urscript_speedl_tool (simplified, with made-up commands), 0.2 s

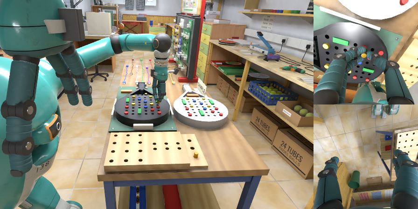R -123 136 221, 0 100 0, 4 0 100, 126, tips 0 -75 146, 12 74 147, -12 74 147. L 26 355 789, 0 100 0, 32 0 -95, 1, tips 0 9 145, 12 -8 146, -12 -10 147. Base. Camera 445, 2 44 90, 100 -4 0

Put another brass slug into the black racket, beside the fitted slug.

right: speedl(in_tool([0.000, 0.000, 0.000, 0.00, 0.00, 0.00]), a=5)
right: rq_move(0)
right: set_thumb([0.000, 0.000, 0.000])
right: set_index([0.000, 0.000, 0.000])
right: set_middle([0.000, 0.000, 0.000])
left: speedl(in_tool([-0.020, -0.160, 0.002, -0.01, 0.02, -0.39]), a=5)
left: rq_move(255)
left: set_thumb([0.000, 0.000, 0.000])
left: set_index([0.000, 0.000, 0.000])
left: set_middle([0.000, 0.000, 0.000])
set_base([0.000, 0.000, 0.00])
